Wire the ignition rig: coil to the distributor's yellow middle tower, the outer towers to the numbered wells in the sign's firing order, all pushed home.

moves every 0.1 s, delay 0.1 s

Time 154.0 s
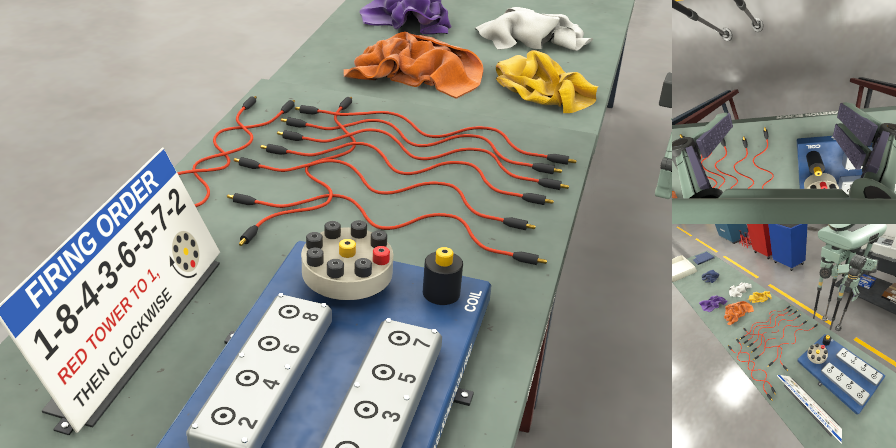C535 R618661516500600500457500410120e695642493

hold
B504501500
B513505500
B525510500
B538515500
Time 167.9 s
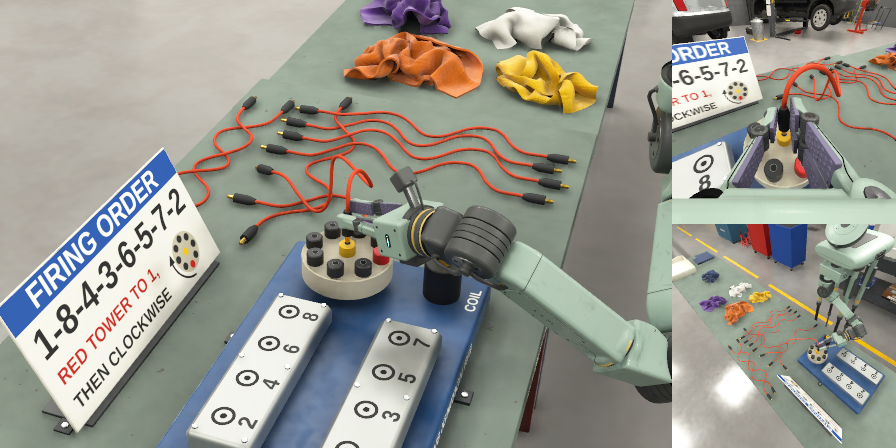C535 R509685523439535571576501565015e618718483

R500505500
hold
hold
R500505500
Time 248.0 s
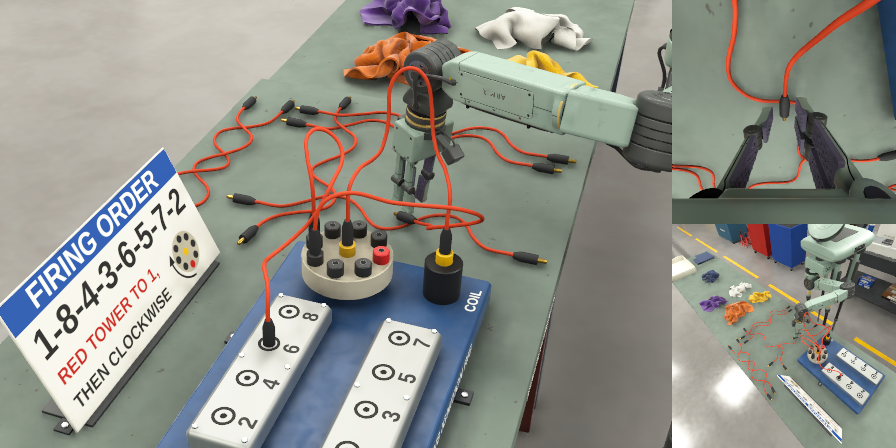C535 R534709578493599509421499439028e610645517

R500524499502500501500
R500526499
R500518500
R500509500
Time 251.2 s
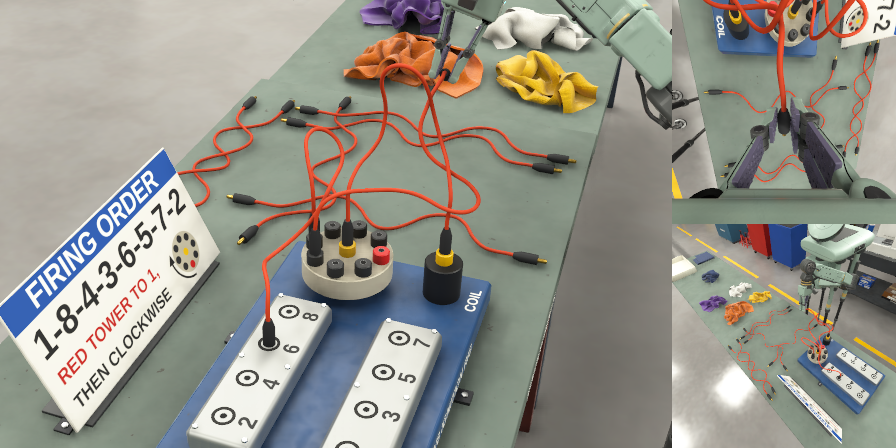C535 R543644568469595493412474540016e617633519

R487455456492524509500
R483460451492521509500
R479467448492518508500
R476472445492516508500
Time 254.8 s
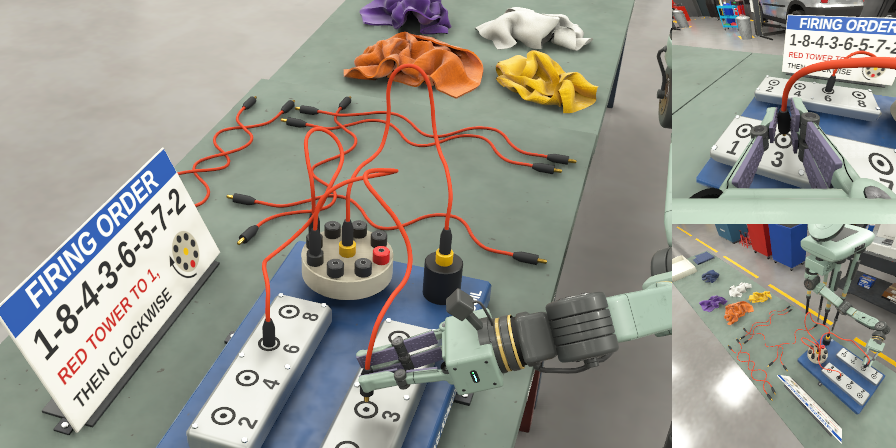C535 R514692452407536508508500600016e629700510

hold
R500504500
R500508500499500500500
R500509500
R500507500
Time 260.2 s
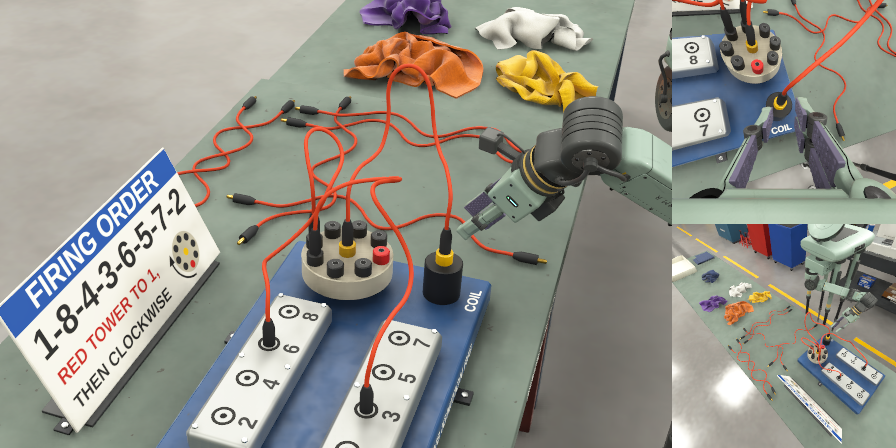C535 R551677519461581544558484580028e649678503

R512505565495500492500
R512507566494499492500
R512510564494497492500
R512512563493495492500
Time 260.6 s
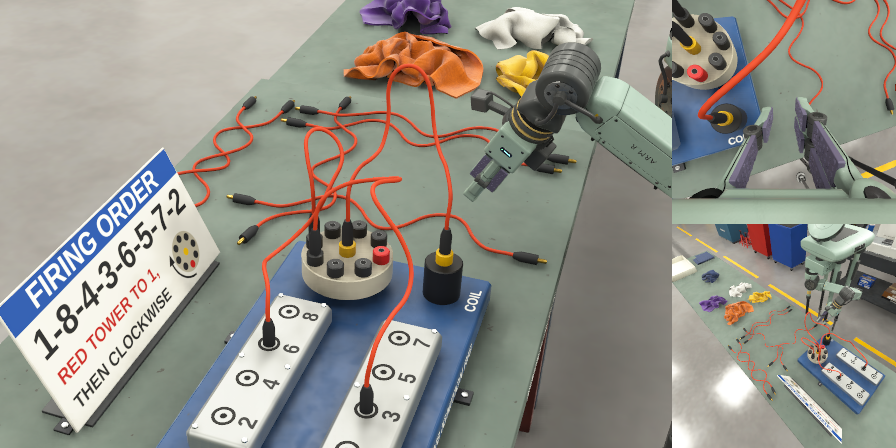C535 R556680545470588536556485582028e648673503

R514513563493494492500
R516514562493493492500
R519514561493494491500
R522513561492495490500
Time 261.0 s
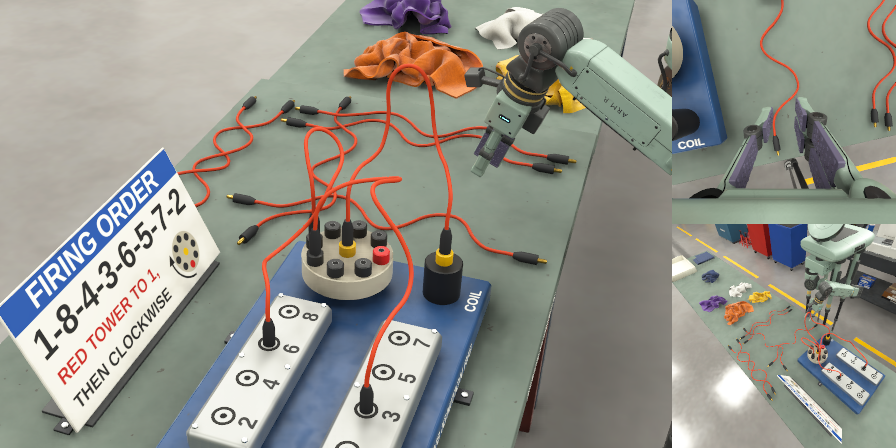C535 R562685570478595523546489588028e639661505

R526513560492495489500
R529513557492496488500e452463521
R532512555492497487500e447467527
R536511555492498486500
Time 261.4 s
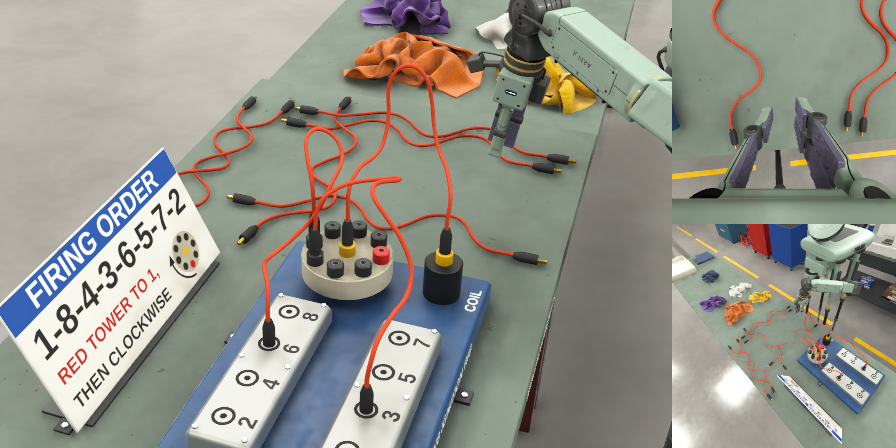C535 R574691595493599510539493592028e619645513

R538511552492498485500e440480539
R540512551492499485500e437489545
R539515549493499485500e436502549
R538518547493499485500e440507553
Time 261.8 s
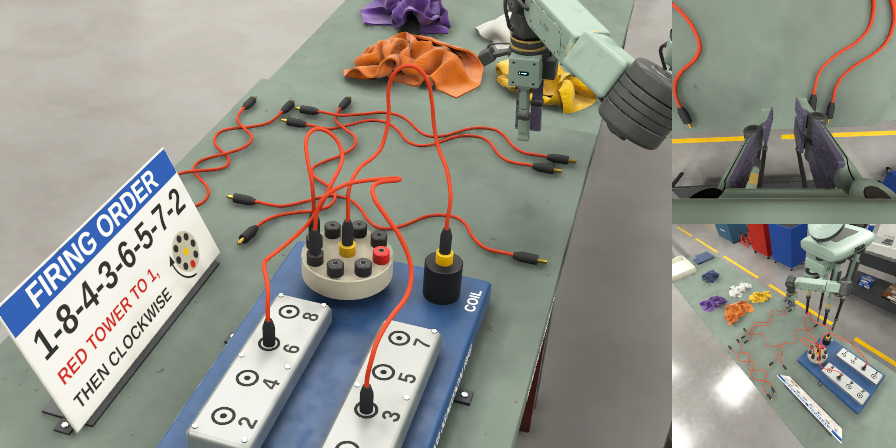C535 R589696616513599498536498593028e594638531

R534522541494499487500e451508551
R527526533495499489500
R519526523497499492500
R509524513499500496500
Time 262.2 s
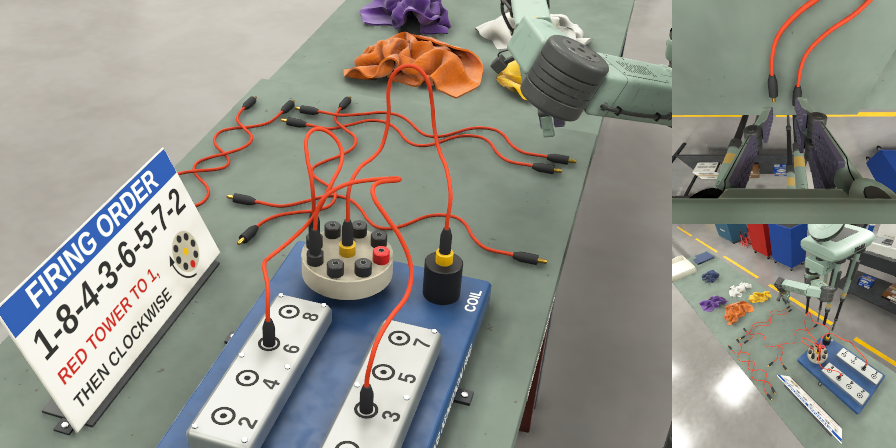C535 R602706632530595489534500594028e577641550

R504518506
hold
hold
hold
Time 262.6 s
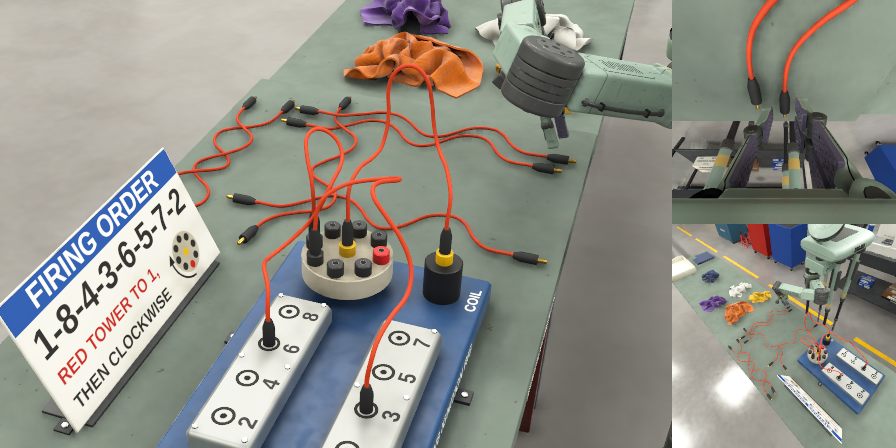C535 R604711634532594488534500594028e575643552

R500512500500499500500
R500523501
R500524501500499500500
R500516500
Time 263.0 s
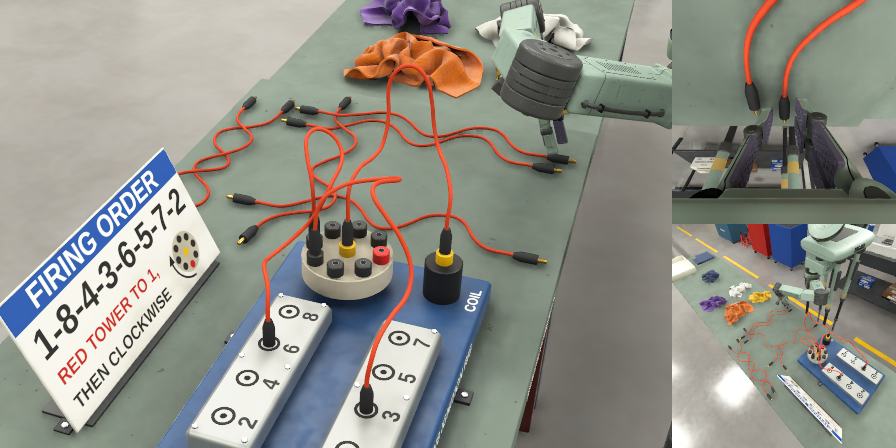C535 R604717634532594488534500594028e574645553

R500508499
hold
hold
R500502500500500500472
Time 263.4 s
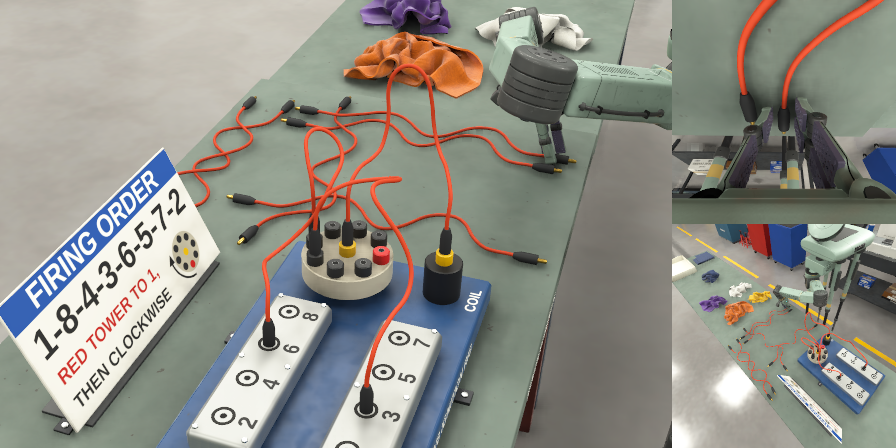C535 R604720634532594489533500594028e574646553

hold
hold
hold
hold
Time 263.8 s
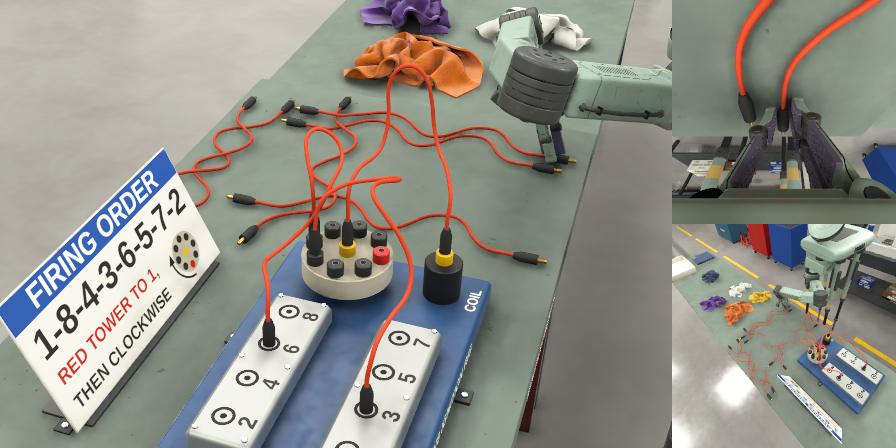C535 R604720635532594490533499594016e574646553

hold
hold
R500501499499500500500
hold
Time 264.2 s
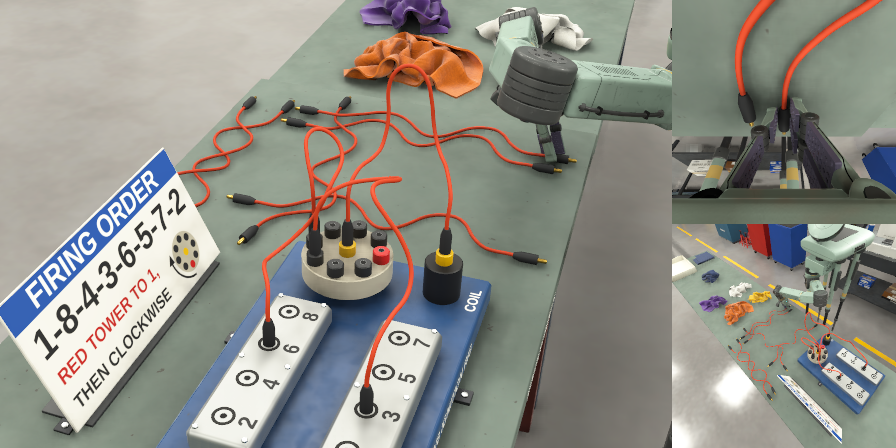C535 R604720635532594490533499594015e574646553

hold
R499486499
R499472498
R499466498
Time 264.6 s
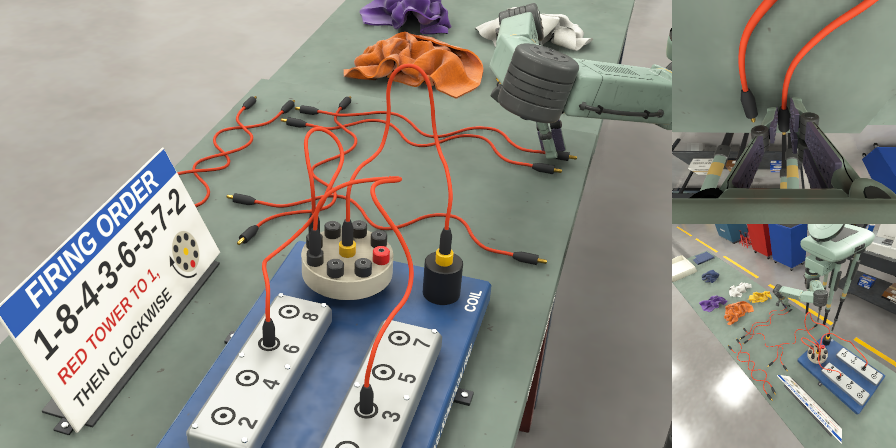C535 R604716634532594489533500594015e574645553

R497467496500500501500
R490466487502501505500
R481464477505502509500e527493465
R474461467507503513500e536499454
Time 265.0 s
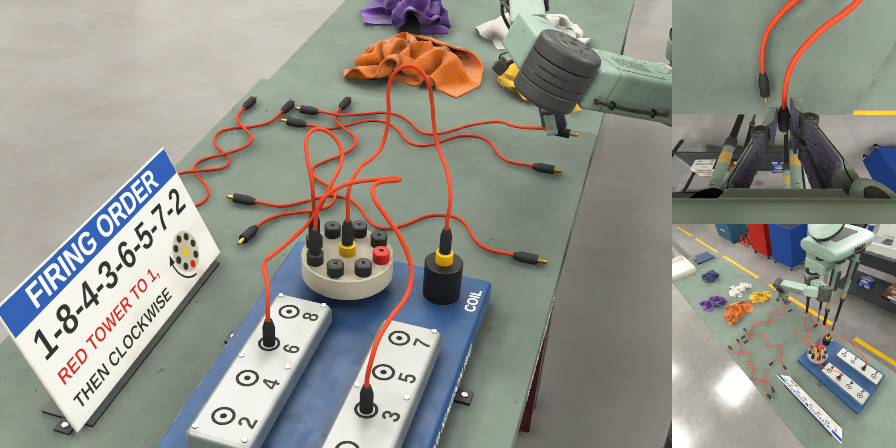C535 R601702631527596491534499594015e579639548

R469461461507504515500
R466460458508504516500
R464460455509504517500
R465462453509504517500e554515457
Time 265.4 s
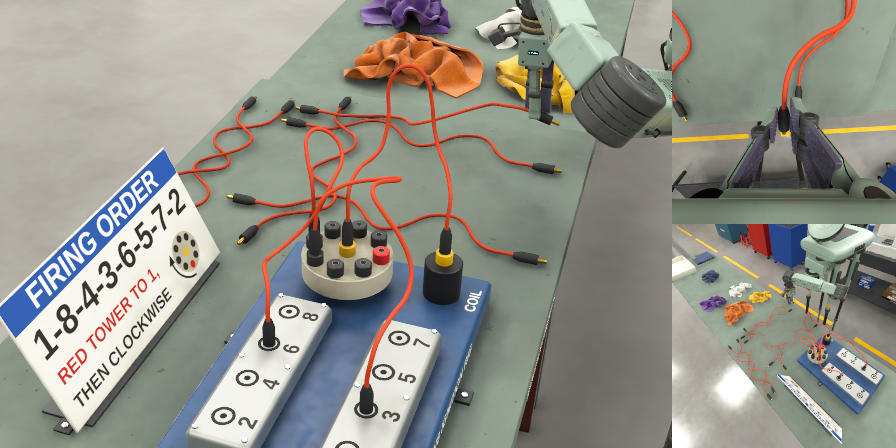C535 R586684612503600504540495592015e601643524

R466465452509503517500e559512462
R469469449509502517500e564513466
R471472446509502517500e555525473
R474476443508502516500e552532477
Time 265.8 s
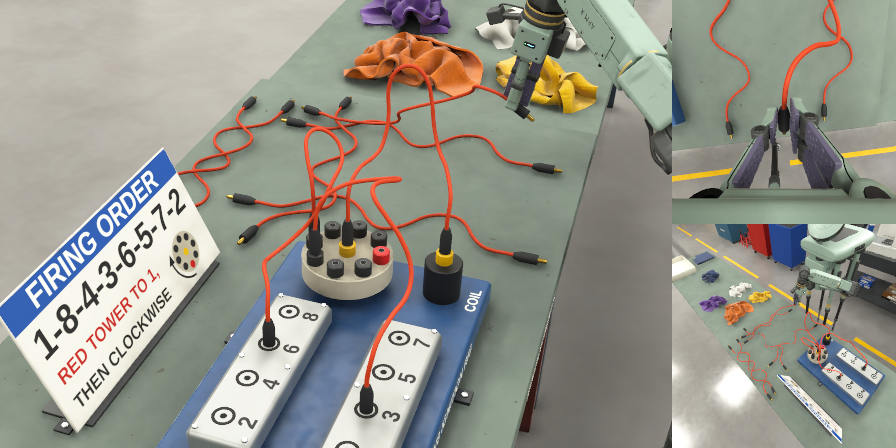C535 R574670592480596518545493589015e625650509

R475479440508501515500e552531482
R479483438508501514500e546534487
R481487437507501514500
R483492436507500513500
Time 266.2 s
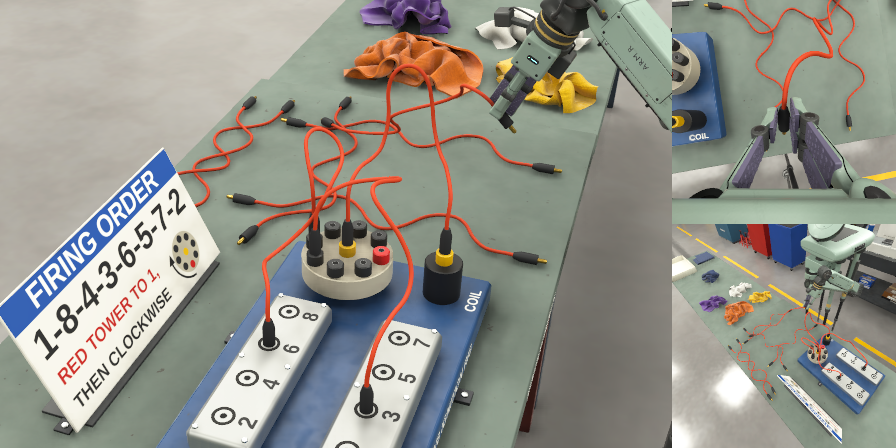C535 R566663569463589528548492587015e640661504

R485494436507499512500
R488496434506499511500e512542501
R489498433506499511500e503542504
R487501434506499511500e500537505
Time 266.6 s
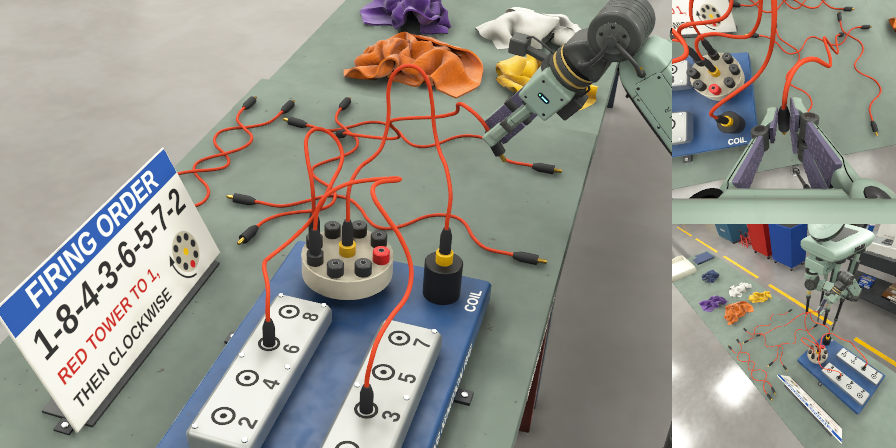C535 R560661538447576537549492587015e649683504

R485503435506498512500
R481505437505497513500
R476506440505496514500
R469510450505495514500
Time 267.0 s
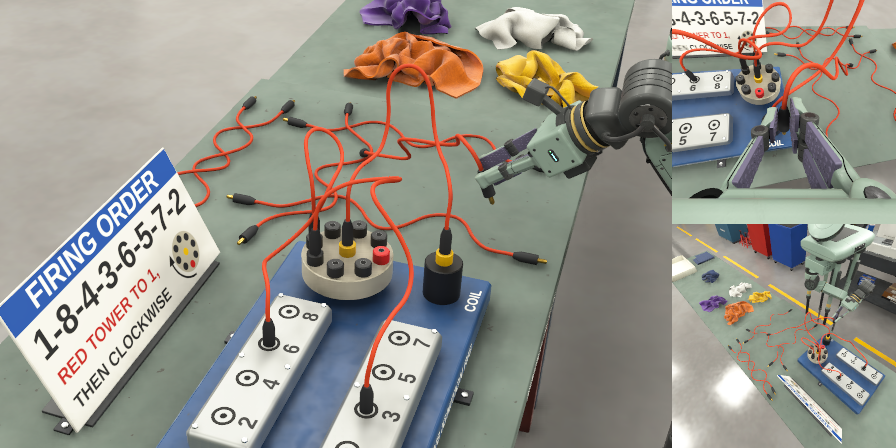C535 R552662512433562541548493588015e649693506

R461515462505494515500
R452520485503492515500
R447524504502491514500
R443525516501491512500
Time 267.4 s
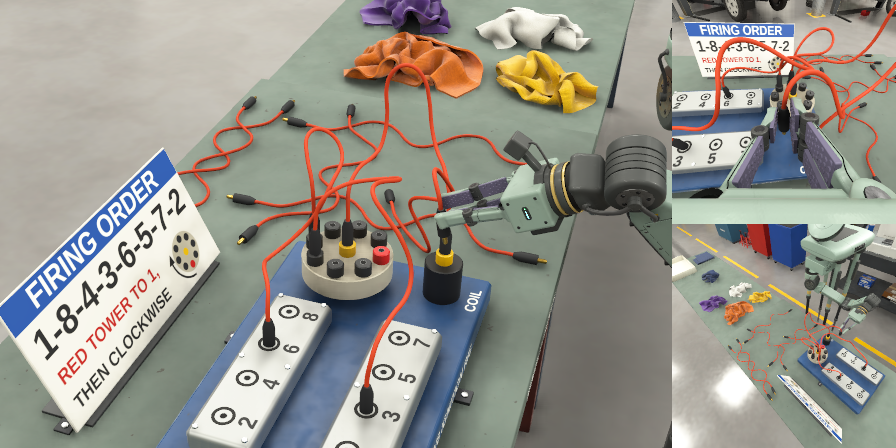C535 R535670502419545537540498592015e643705510

R441525520502493511500
R446521521502496508500
R452517520501498506500
R462511516
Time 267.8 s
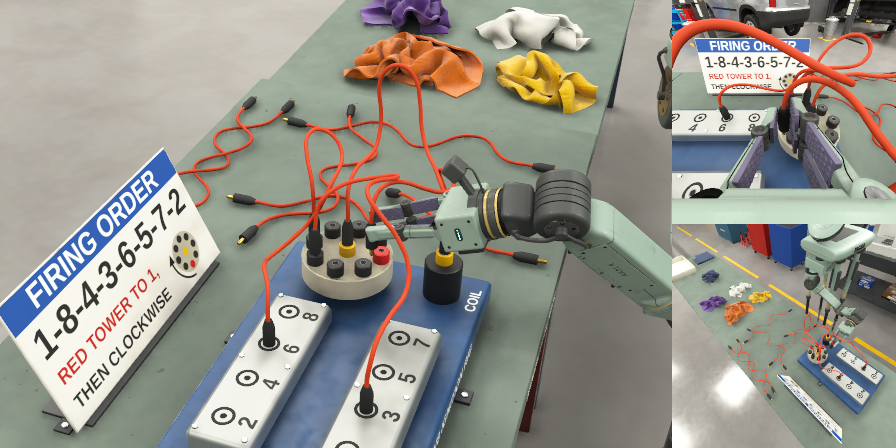C535 R513679509412535532534501594015e633714516

R471507513501500502500
R485503508
hold
R499500502
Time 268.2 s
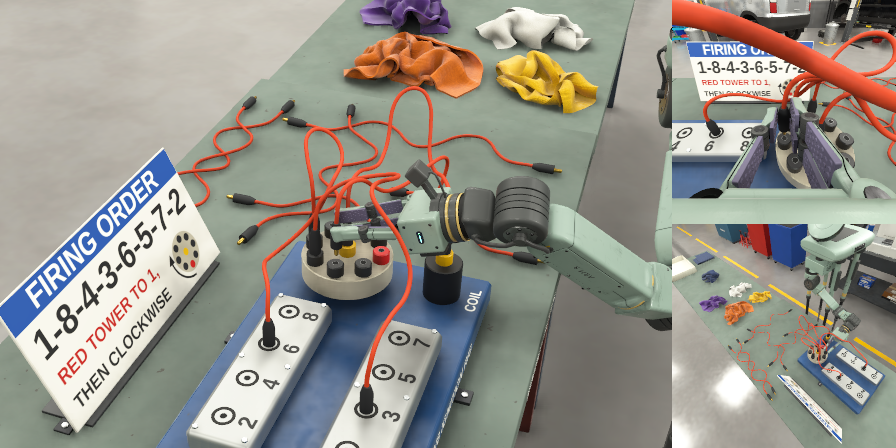C535 R506681512411533532534501594015e629715517

hold
hold
hold
hold
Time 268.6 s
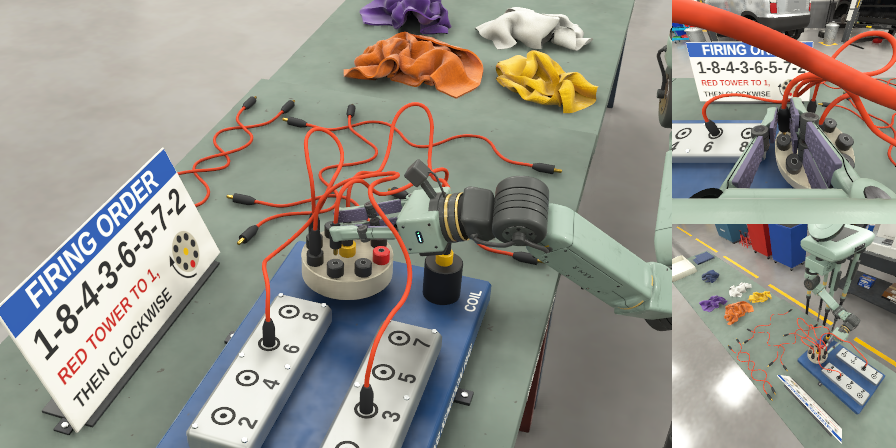C535 R506681513411533532534501594015e629715517

hold
hold
hold
hold
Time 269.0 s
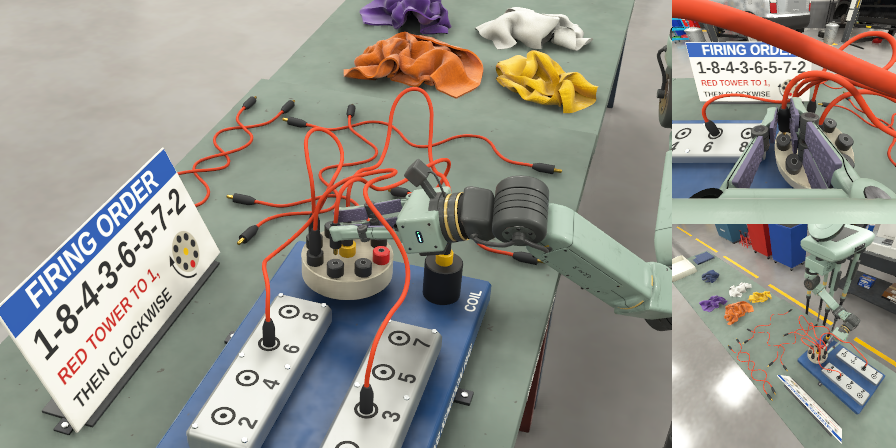C535 R506681513411533532534501594015e629715517

hold
hold
hold
hold
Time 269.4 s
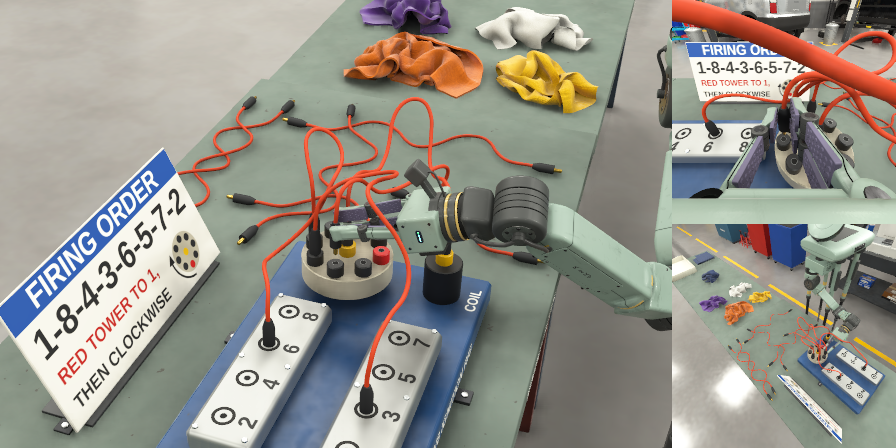C535 R506681513411533532534501594015e629715517

hold
hold
hold
hold
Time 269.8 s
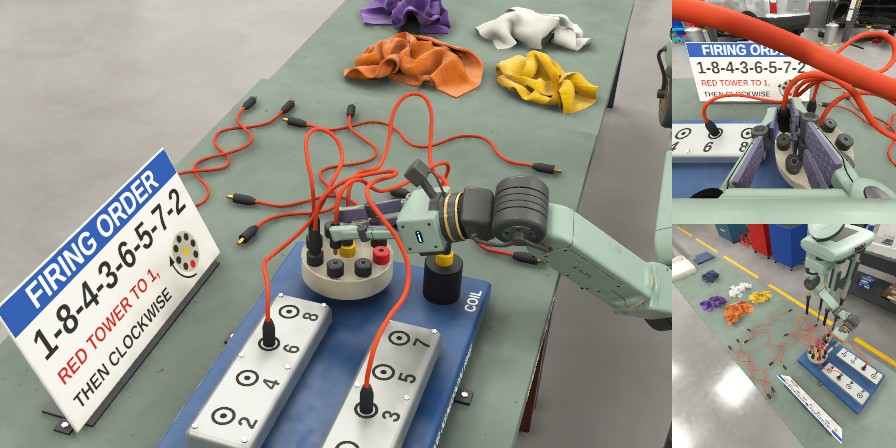C535 R506681513411533532534501594015e629715517

R500505499
R500509499500500501500
R500510500
R500507500
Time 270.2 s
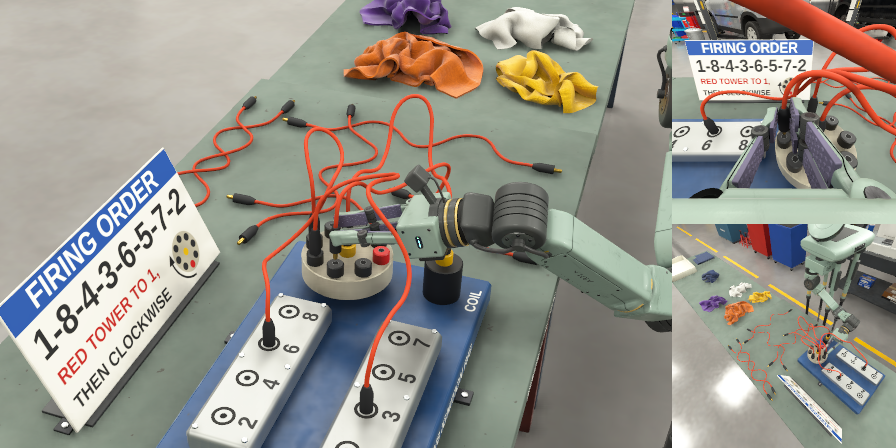C535 R506684512411532532534501594015e629716518

R500507500
R500507500
hold
hold
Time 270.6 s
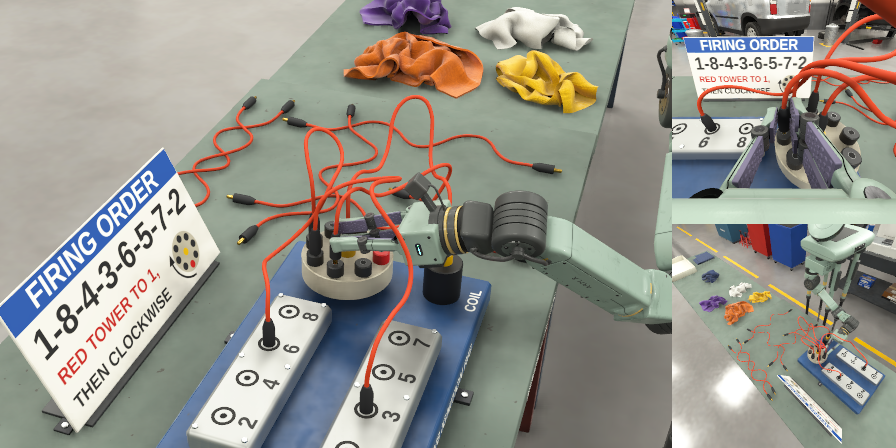C535 R506686512411532532534501594015e630718519

hold
R500504500
R500506500
hold
R499505500
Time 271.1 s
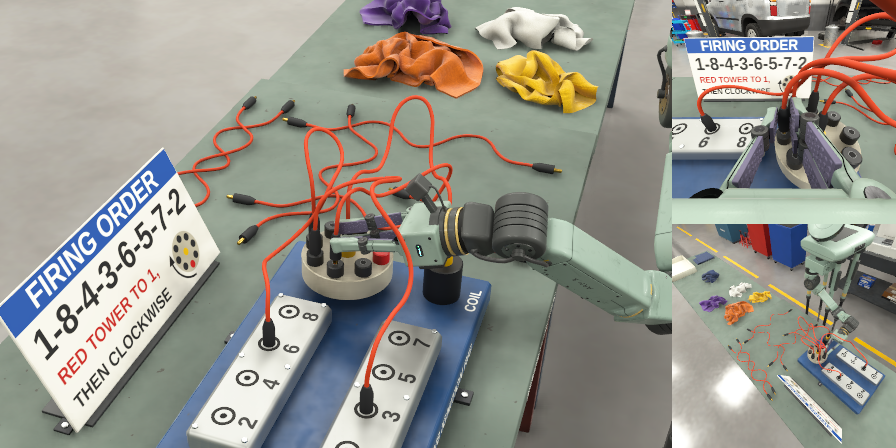C535 R506686512410531532534502594015e630719519

R499505500
hold
R499506500
R497511500499500497500
R496518500499500495500
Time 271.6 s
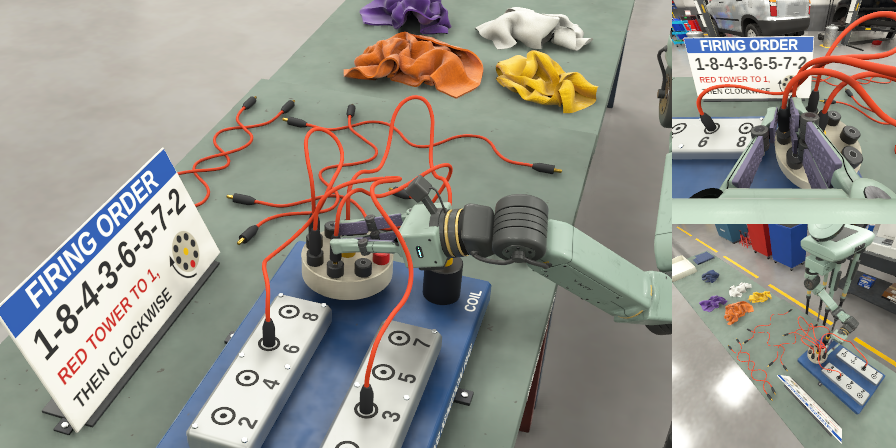C535 R506687512411531532534501594015e630719519

R495522500499499494500
R494526499499499493500
R494527499
R494527499
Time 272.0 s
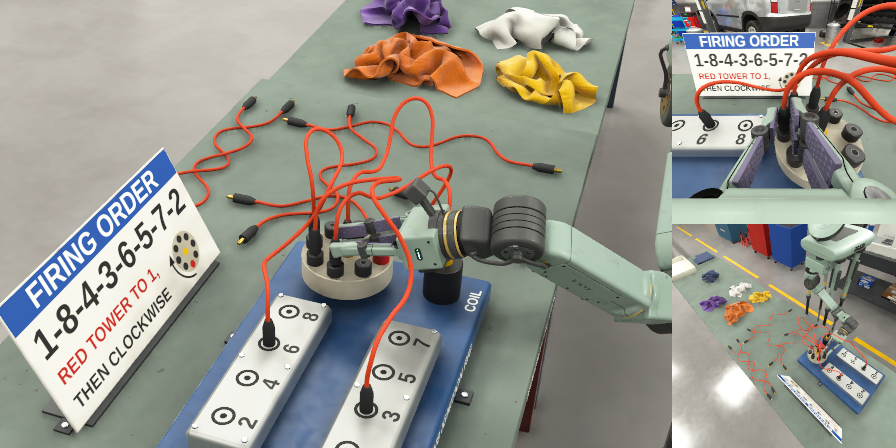C535 R506689512411533531534501594015e630719520

hold
R494523500
R496516500499500496500
R498508500500500498500
R499502500500500499500
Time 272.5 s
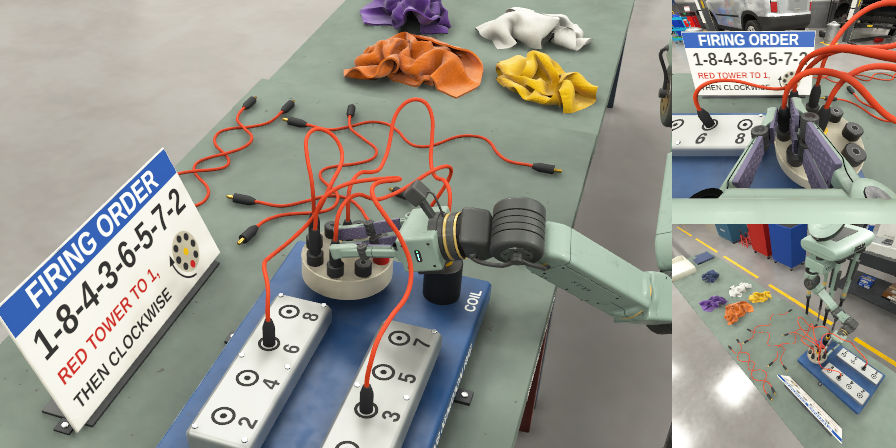C535 R506689512411532532534501594015e630720520

R500498500500500500500
R501497500500500501500
hold
hold
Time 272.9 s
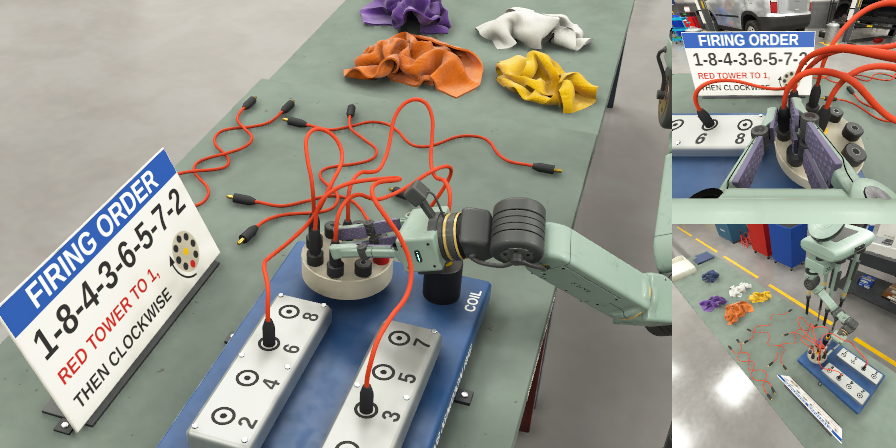C535 R506689512411532532534501594015e630720520

R501497500500500501510
R501497500500500501508
hold
hold
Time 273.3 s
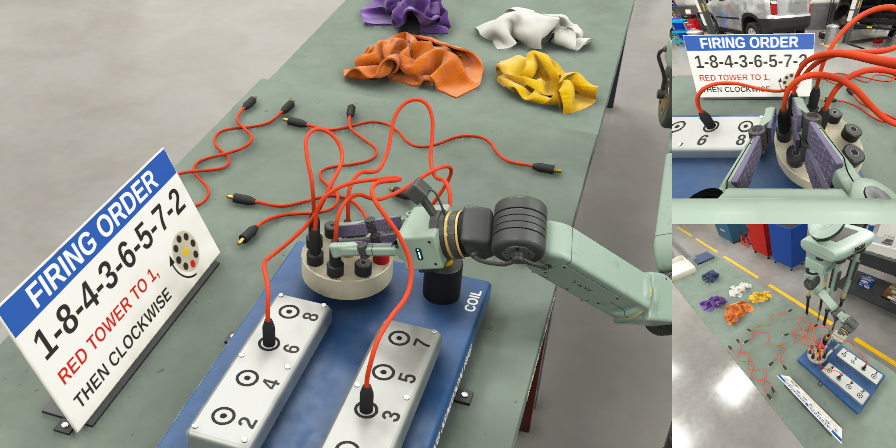C535 R506687512410531531534502594023e631719520

R506499498
R518493493
R528487490500500499505
R530485490500499496500
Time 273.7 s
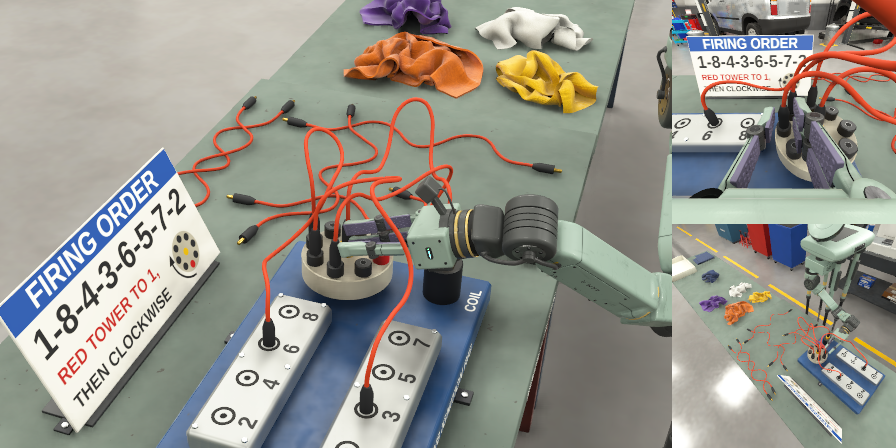C535 R512685510410532531533501594024e634719519

R534482490499496490500
R540478490499493483500
R548474489499491476500
R554472488500490470500
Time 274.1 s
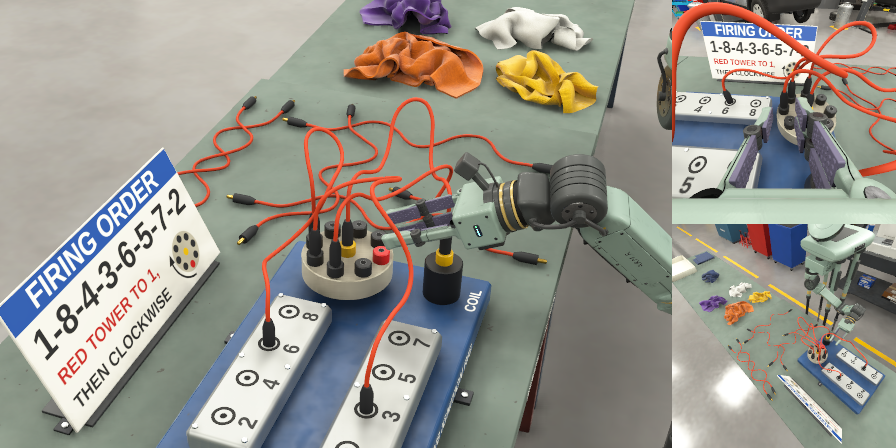C535 R529676506417551523524496597028e642707511

R555472496502489468500
R552472510504487469500e515431483
R543478528505486473500e510439490
R532484546505485477500e507447495
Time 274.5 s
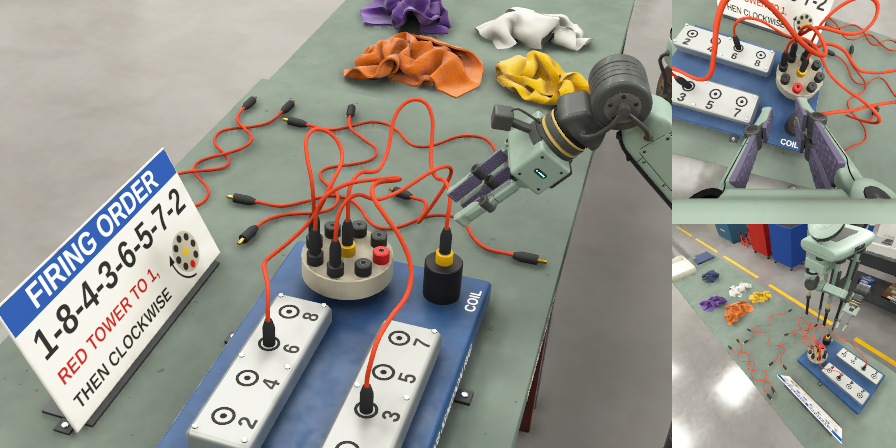C535 R550665509442580513502485599028e649681504

R520490560504485483500e501457498
R510495566503486489500e498461500
R504499567503487493500e497460502
R500501568504487494500e500448506
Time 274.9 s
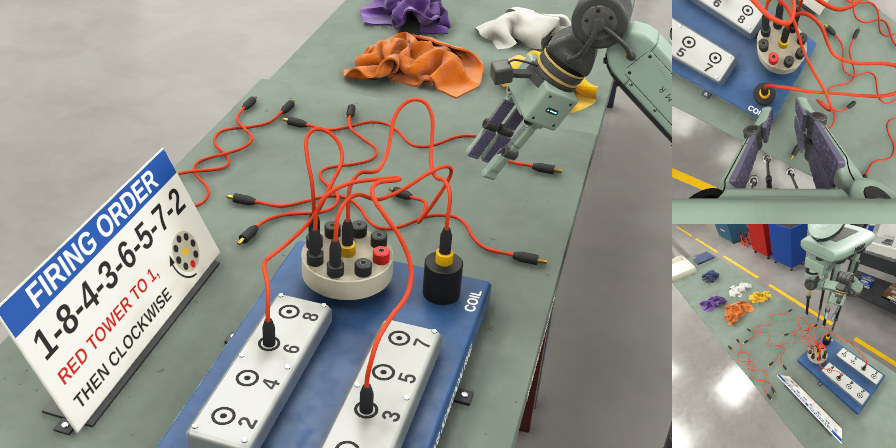C535 R556662535455589506479483596028e649663503

R498503569504486494500e492447509
R496504568504484495500e478453512
R493507567504482494500e462461515
R489511567505478493500e450462520
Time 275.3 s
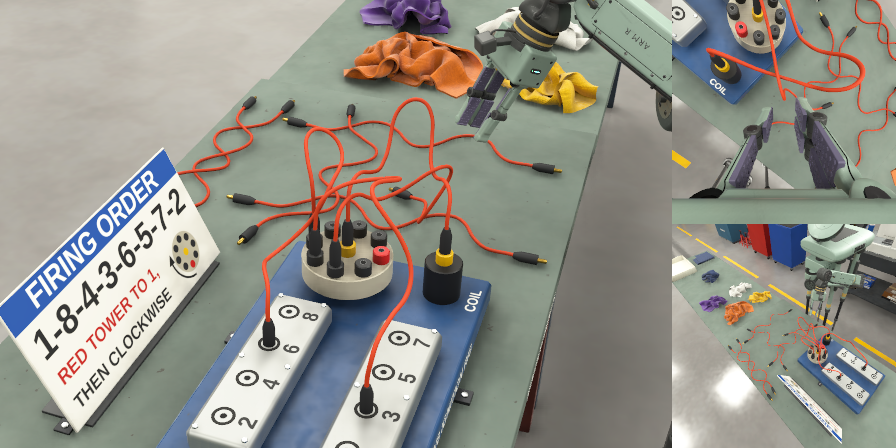C535 R554664563461592500455481588028e641643508

R485515561506473492500e439473524
R480517556506469491500e430486527
R475519552506467491500e427494533
R471519550505466491500e431496539
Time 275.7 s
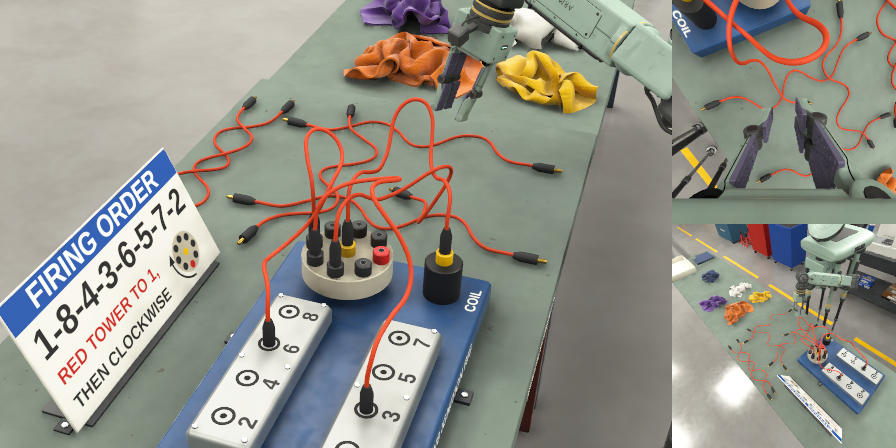C535 R548670584473596494426483565028e621635516

R469519550504465491500e439493544
R467519549504465492500
R467520545504467493500
R470522540505471494500
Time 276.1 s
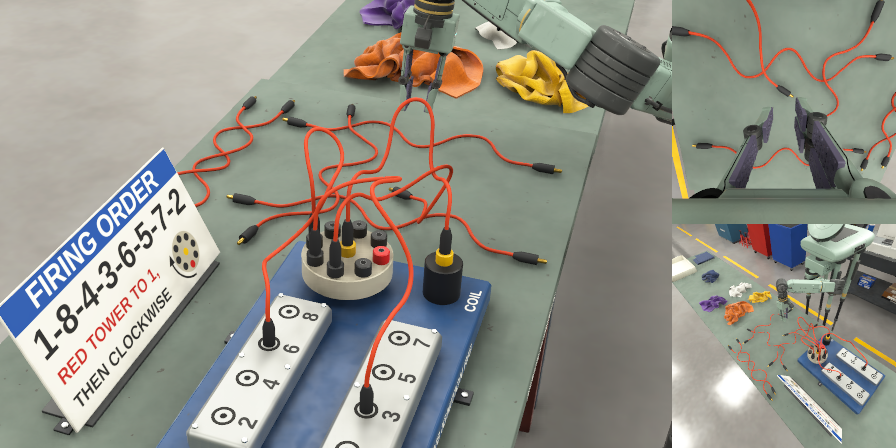C535 R535678604490599490402492520028e594632535

R474526534505475495500
R480529525504480497500
R486529516503487498500
R492527509502493499500
